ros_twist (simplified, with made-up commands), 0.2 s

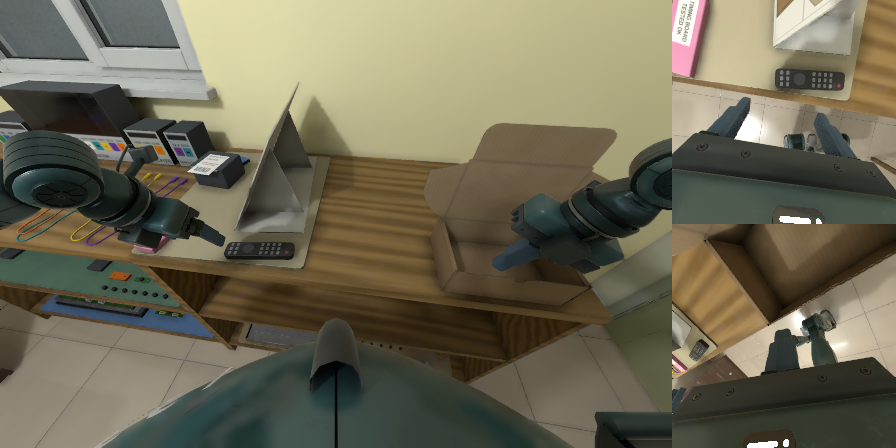R 337 -287 942, 15 27 -95, -48 -82 -31, 0. L 392 267 947, 39 -9 -92, -19 -98 1, 90. Base. Head 0 45. Camera 111 0 1262, 71 0 -71, 0 -100 0

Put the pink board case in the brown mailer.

right_twist: {linear: {x: 0.000, y: 0.000, z: 0.000}, angular: {x: 0.00, y: 0.00, z: 0.00}}
right_gripper: {position: 0.000}
left_twist: {linear: {x: 0.053, y: 0.086, z: -0.033}, angular: {x: 0.00, y: -0.07, z: -0.02}}
left_gripper: {position: 0.090}
cmd_vel: {linear: {x: 0.000, y: 0.000}, angular: {z: 0.00}}
head: {pan: 0.00, tilt: 0.00}
